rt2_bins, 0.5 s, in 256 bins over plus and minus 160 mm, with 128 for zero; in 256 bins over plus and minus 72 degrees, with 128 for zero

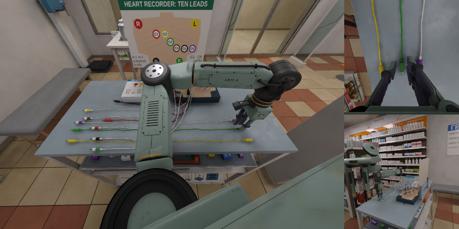R 395 -421 917, 0 0 -100, 93 -35 0, 26. Base. Camera 228 -27 1343, 60 -23 -76, -36 -93 0

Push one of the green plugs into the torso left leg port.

0 129 130 112 128 128 128 255 128 128 128
